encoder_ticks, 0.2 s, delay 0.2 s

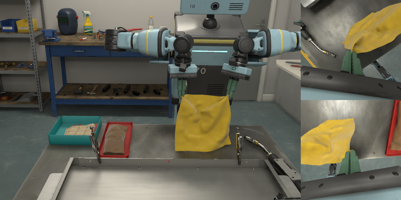R joints 129 38 -94 112 -76 92 63, 437 -150 225, 0 -1 -100, 17 -99 1, 2. L joints 132 32 -97 119 -86 72 -137, 430 55 222, 22 -21 -95, -71 -71 -1, 2. Torso joints 446. Base. Camera 1638 -235 659, -93 -3 -36, -4 100 1
3511,2482,981,3319,1187,3089,2770,2,3552,2409,940,3407,1071,2867,494,2,446,0,0,2048

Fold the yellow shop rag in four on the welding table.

3555,2490,1016,3336,1247,3132,2795,5,3601,2415,984,3422,1142,2907,504,0,447,0,0,2048
